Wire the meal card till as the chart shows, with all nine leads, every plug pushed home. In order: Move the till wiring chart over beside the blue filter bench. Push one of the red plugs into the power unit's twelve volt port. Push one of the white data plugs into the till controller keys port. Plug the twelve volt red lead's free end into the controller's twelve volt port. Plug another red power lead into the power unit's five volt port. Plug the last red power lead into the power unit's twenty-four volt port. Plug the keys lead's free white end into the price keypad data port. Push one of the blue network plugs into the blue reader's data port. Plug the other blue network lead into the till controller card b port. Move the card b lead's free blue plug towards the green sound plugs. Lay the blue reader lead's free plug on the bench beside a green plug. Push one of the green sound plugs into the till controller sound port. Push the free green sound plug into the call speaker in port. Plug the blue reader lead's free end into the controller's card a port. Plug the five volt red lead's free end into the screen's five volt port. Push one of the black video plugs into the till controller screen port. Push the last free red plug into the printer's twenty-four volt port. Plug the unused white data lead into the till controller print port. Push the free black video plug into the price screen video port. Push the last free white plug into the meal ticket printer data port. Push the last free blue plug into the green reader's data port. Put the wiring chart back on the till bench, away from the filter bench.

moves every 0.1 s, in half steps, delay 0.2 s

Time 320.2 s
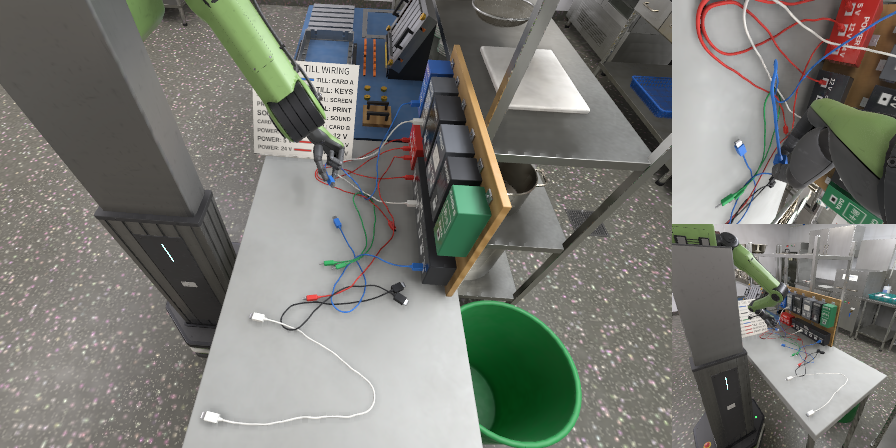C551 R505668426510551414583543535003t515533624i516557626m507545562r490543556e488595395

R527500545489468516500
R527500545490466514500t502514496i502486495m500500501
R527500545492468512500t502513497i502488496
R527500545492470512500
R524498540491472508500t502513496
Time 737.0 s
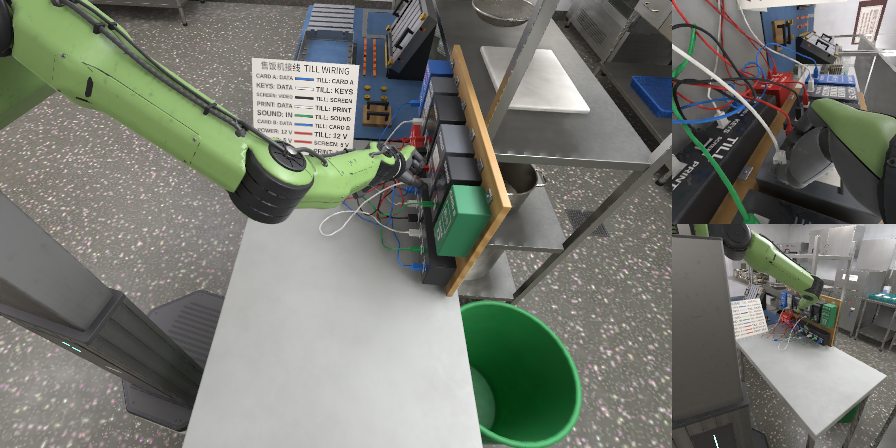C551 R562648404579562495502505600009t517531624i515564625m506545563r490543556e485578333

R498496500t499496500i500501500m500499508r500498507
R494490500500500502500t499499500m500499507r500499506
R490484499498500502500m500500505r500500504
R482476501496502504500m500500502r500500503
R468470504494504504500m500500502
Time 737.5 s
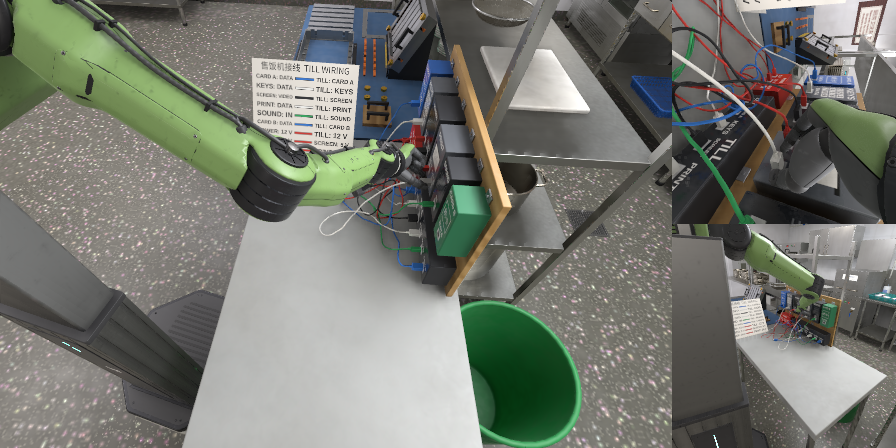C551 R561646404578562495502506600014t516526624i515567625m507543571r490540564e487575332

R442466506488506505500m500500502
R422468505486508505500t500499500i500501500
R424480501490510505500
R436494498498510508500
R446506495505512514500
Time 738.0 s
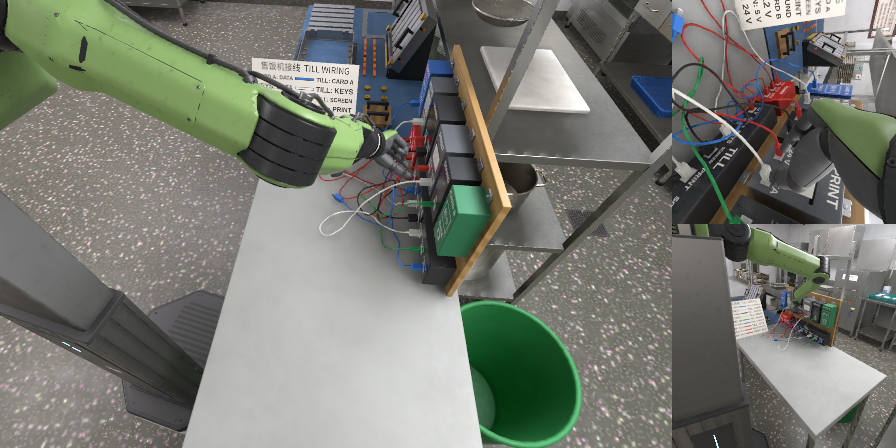C551 R546638405575565484508515599015t515526624i516568625m507543574r490541566e493558332

R452514491509514519500
R463518490513516521500
R470520492515516521500
R474522492515514521500
R479522491515514521500
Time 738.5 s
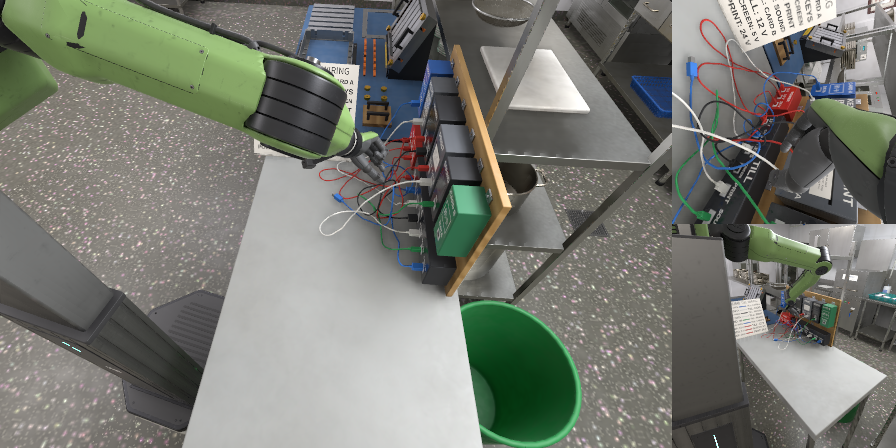C551 R533643403561577482519508598015t515525624i516568625m507543574r490541566e495552334

R483522489515516521500
R485524489515516521500
R487524487515516519500
R487524483513516519500
R487524483513516521500
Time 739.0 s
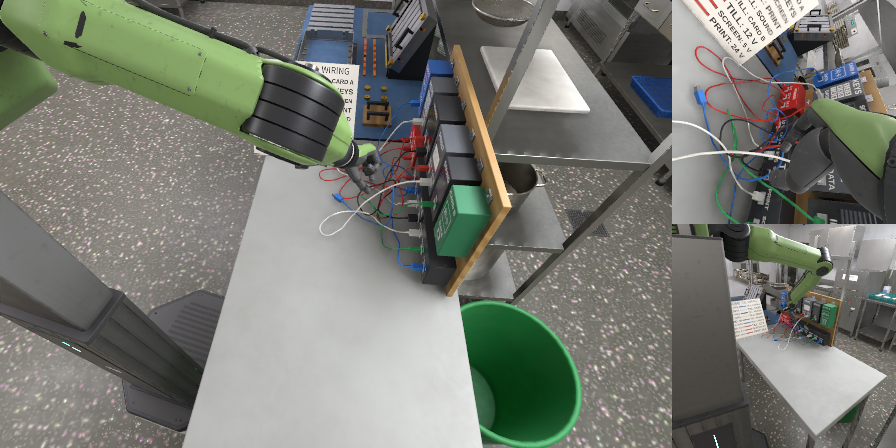C551 R528650400542590486533499595015t515525624i516568625m507543574r490541566e494554332

R487526481513516521500
R489526479513518521500
R489526477513518521500
R487528475513518519500
R489524477509516515500
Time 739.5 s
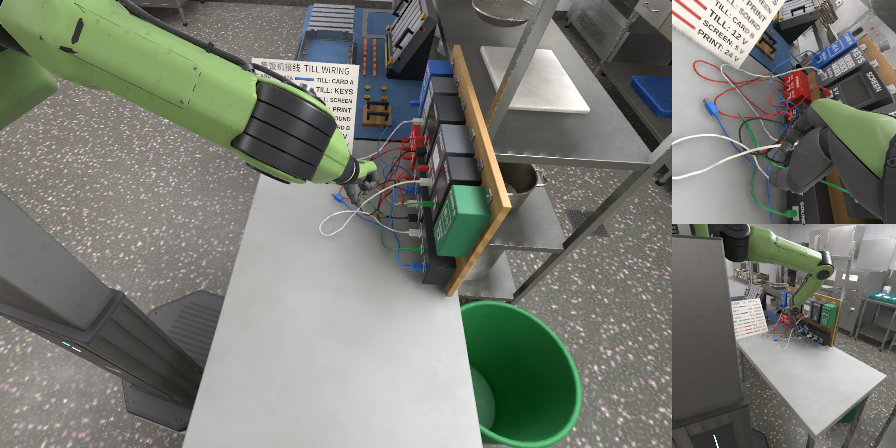C551 R524657395522597492548496588015t515525624i516568625m507543574r490541566e492557328

R493512488506508508500
hold
R500500500500500500500
hold
B500500503
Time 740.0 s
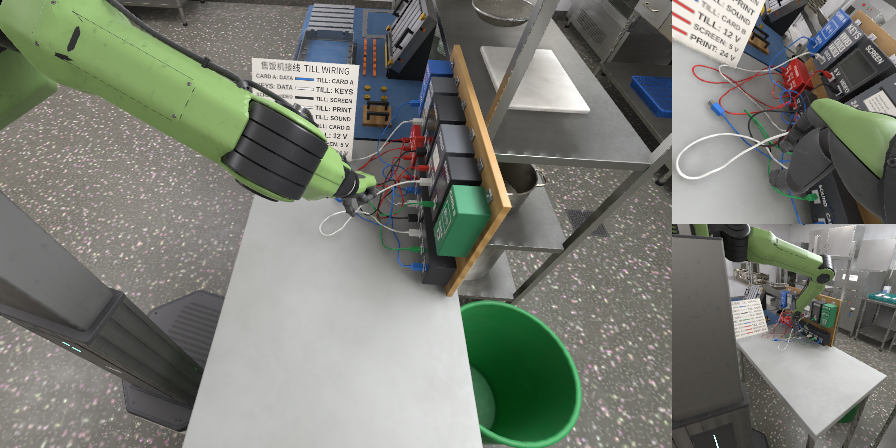C551 R522661393514599496554496584015t515525624i516568625m507543574r490541566e490560326

B500500514
B500500532
R498498504 B500500548
B500500556
B500500555
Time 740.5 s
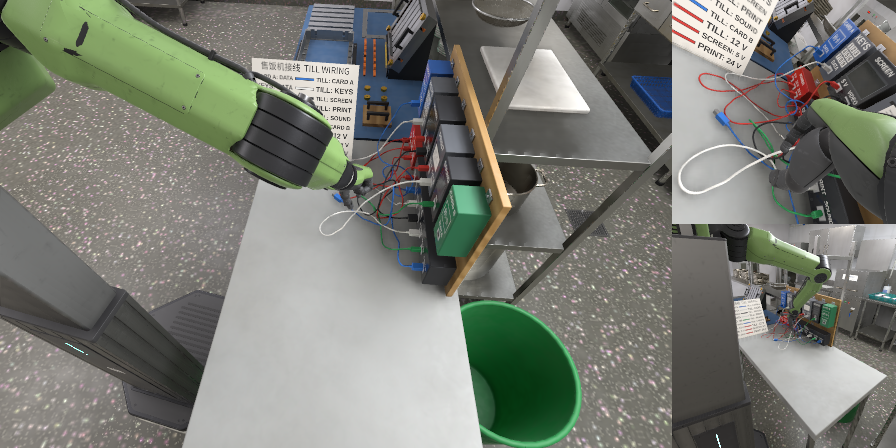C551 R520661402514599497549496587016t515525624i516568625m507543574r490541566e491560331

B500500544
B500500525
hold
R501500496
hold
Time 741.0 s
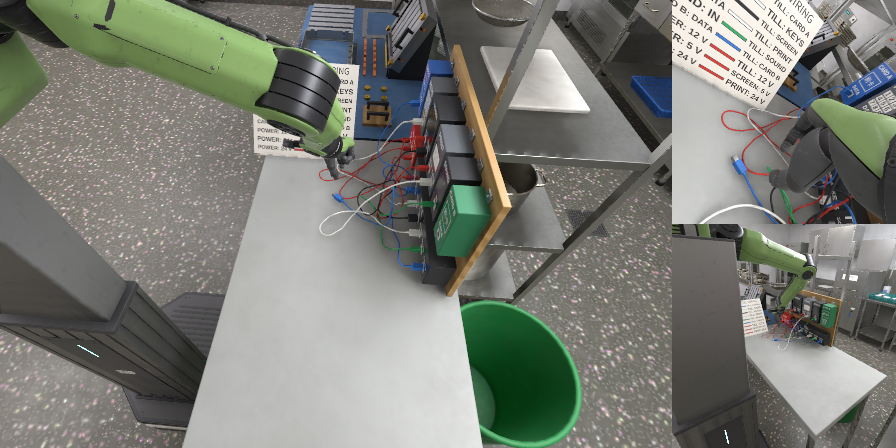C551 R510660425515599498535496594016t515525624i516568625m507543574r490541566e494559352

hold
R499500502
hold
hold
hold
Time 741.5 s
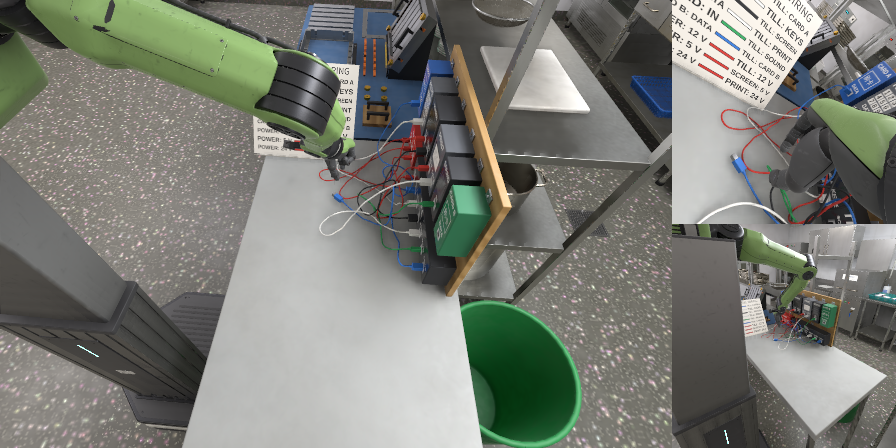C551 R511661424515599499535496593016t515525624i516568625m507543574r490541566e494560352

R500508500e500508500
R500524500e500524500
R499540502e497544495
R499550502e494556492
R499552502e494556492
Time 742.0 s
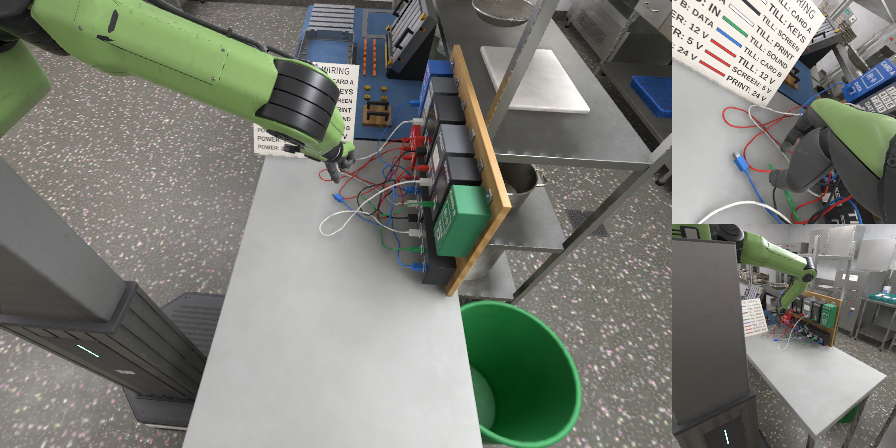C551 R511664424515599499535496593016t515525624i516568625m507543574r490541566e494562352

R499544502e500544500
R499532502e507524510
R499514502e506508510
hold
hold
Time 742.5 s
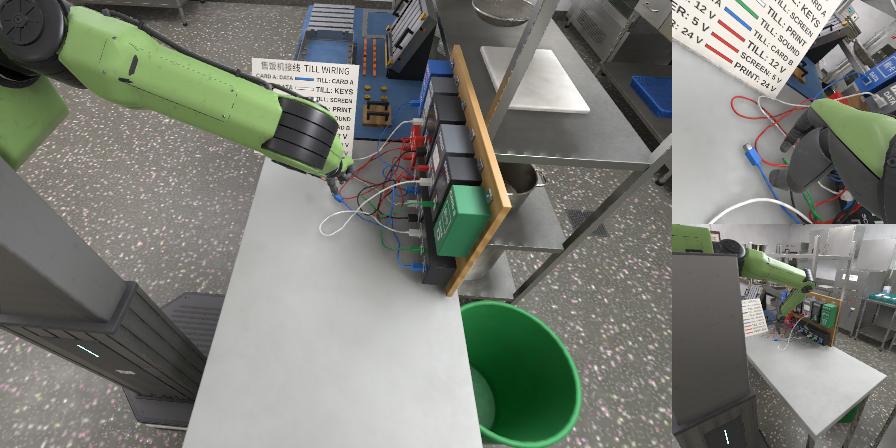C551 R511676424515599499535496593016t515525624i516568625m507543574r490541566e494575352

hold
hold
R502512494506508510500
R505522489511514520500
R508524488516518525500
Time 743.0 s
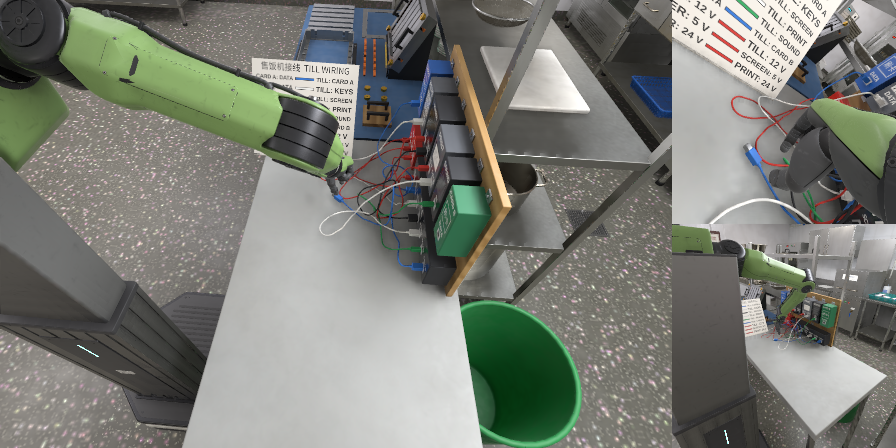C551 R511676424514599499536496593016t515525624i516568625m507543574r490541566e494574352

R508524492520520526500
R510524494521522529500
R512520495521522529500
R512518495522522531500
R510516494524524534500
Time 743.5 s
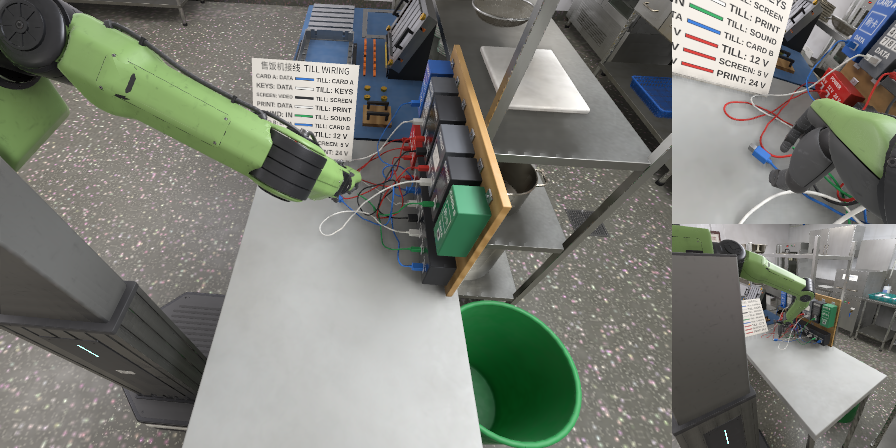C551 R512682422490598516554492584016t515525624i516568625m507543574r490541566e489583346

R512514495523526536500
R514510496523528536500
R514510494521528535500
R514512494520526531500
R512522495517524521500
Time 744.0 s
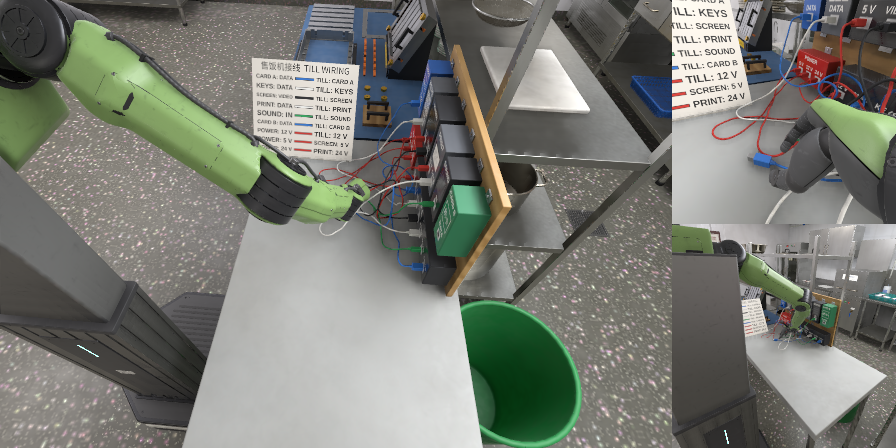C551 R515685421465583544576498565016t515525624i516568625m507543574r490541566e482596344

R507532498513520514500
R502524499509512507500
hold
hold
hold
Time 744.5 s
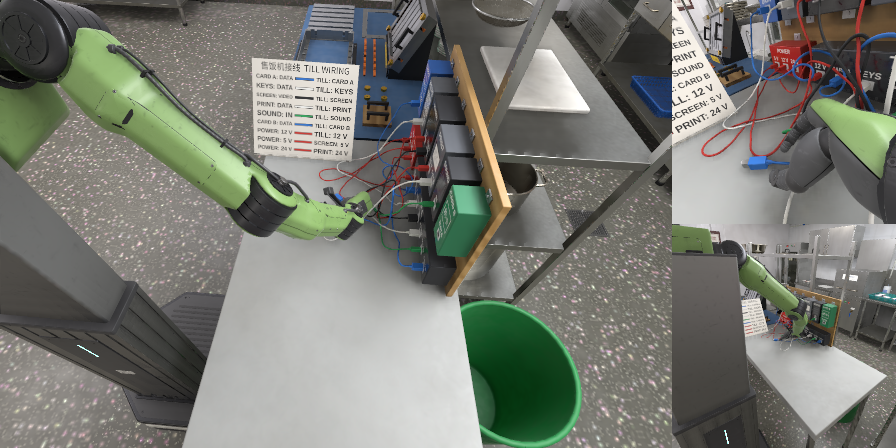C551 R517690421463573558585501553016t515525624i516568625m507543574r490541566e477605346

R492514512500500494500
R485526523501500490500
R486526521502502492500
R491522516501504496500
R495514517501504496500
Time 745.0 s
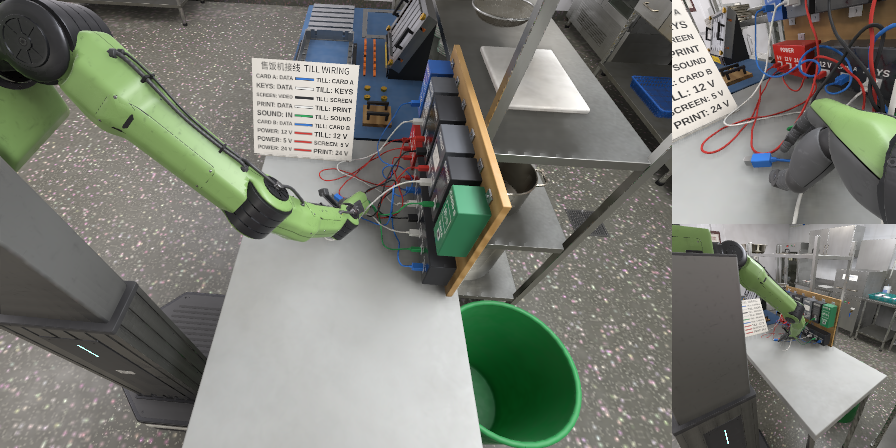C551 R515694425467574558585497552016t515525624i516568625m507543574r490541566e473609348

R496506522t499500500
R492504521t497500500
R489504518
R490504512t496499500
hold
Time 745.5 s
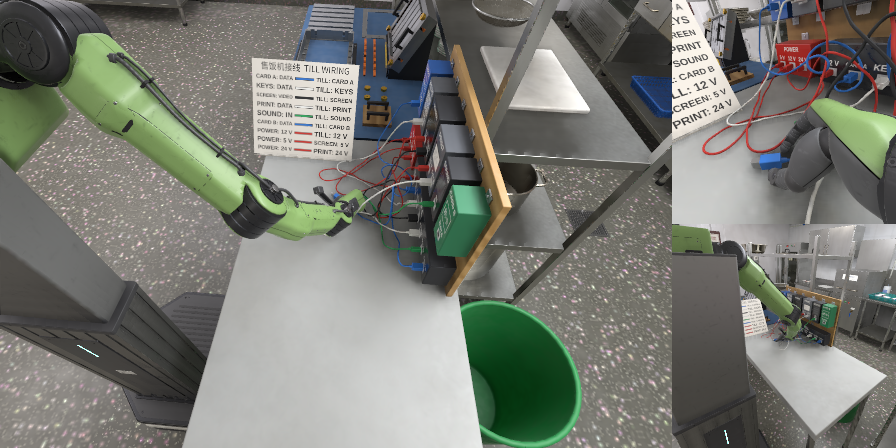C551 R513696429469574560586495551014t517527624i516568625m507543574r490541566e472612350

Rt496498501
Rt496497501
Rt497499501i500498500
R498504499t498502499i500496499
R495504496499500502500t499508498i501491498m500500497r500500497
Rt499512497i501487497
Rt499512497i501488497m500500497r500500497
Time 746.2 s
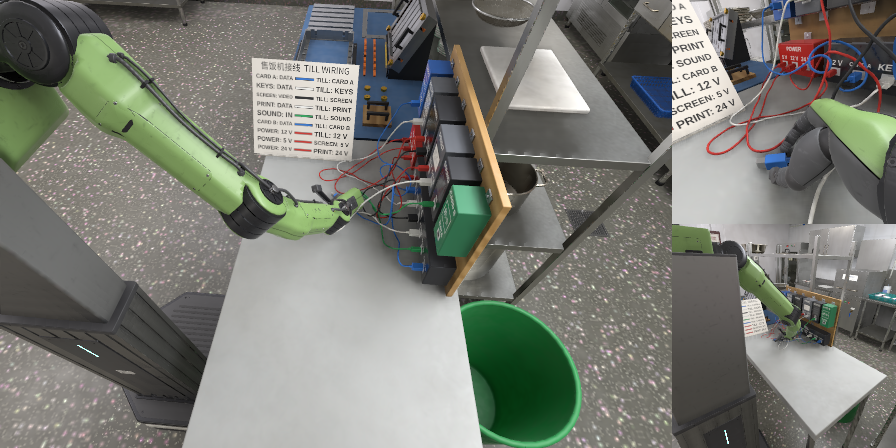C551 R512696429469574559586495551010t517529624i516566625m507543574r490541566e471612349

Rt499508498i501493498m500500497r500500497
Rt499510497i501491497m500500497
Rt499505499i501496499m500500497r500500497
Rt498504499i500497499m500500497r500500497
Rt499506499i501495499m500500497
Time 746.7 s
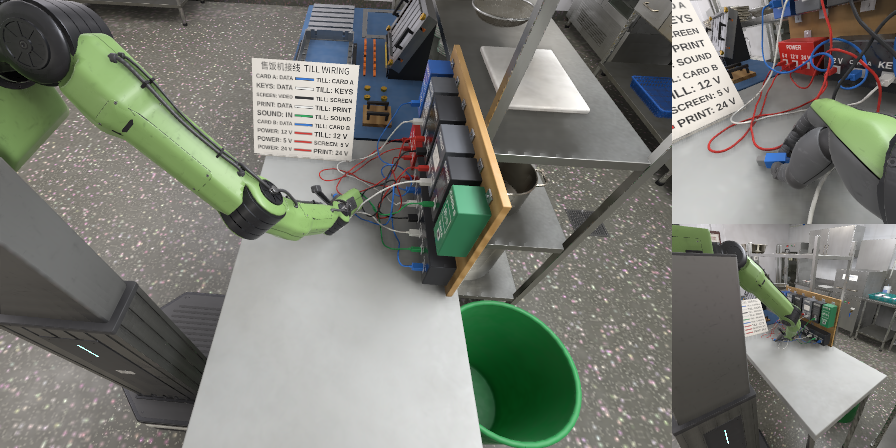C551 R512696429468574559586496551002t517534623i516559624m507543568r490541561e471612349

Rt499507498i501493498m500500497r500501497
Rt500512497i502489497m500501498
R499496502t500520492i503481492r500501499
R499488502499498502500m500501499r500501499
R501476502499496502500t500518493i503482493
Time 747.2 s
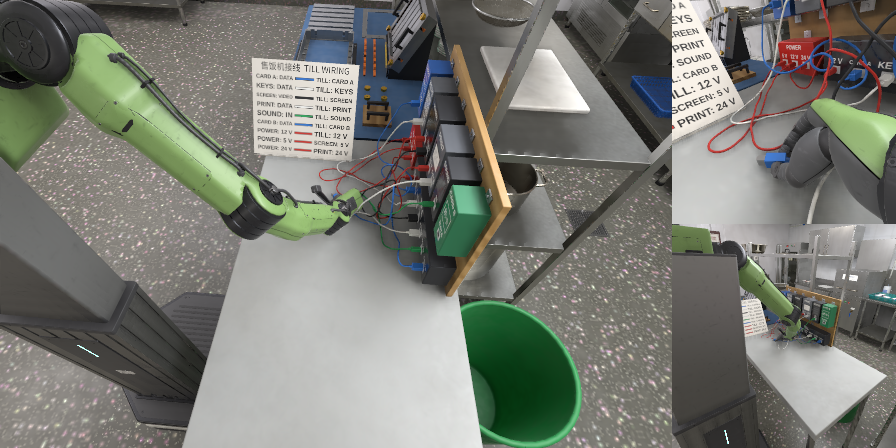C551 R512696429468574559586496551002t517535623i516559624m507544564r490542557e472612349

R502466501497496503500t500510497i502490497m500501499r500501499
R502458501496494505500t499508498i501492498
R500458500496494505500
R499474502497496503500t500509497
Rt500510497i501490497
